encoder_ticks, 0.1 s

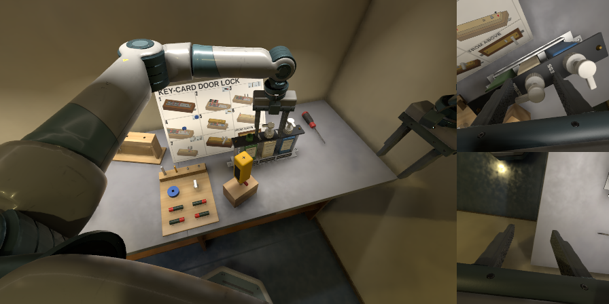R joints 90 55 -86 110 -89 93 -69, 569 -320 219, 0 0 -100, 84 55 0, 68. L joints 87 19 -92 88 87 -84 -98, 648 39 151, 2 -4 -100, 23 -97 4, 73. Torso joints 763. Base. Camera 129 22 661, 59 20 -78, 31 -95 0
3069,2677,1070,3296,1035,3110,1263,68,3036,2269,999,3044,3037,1091,929,73,763,0,0,2048

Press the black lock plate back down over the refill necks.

3069,2678,1070,3295,1035,3110,1262,68,3039,2254,996,3029,3038,1075,999,73,763,0,0,2048
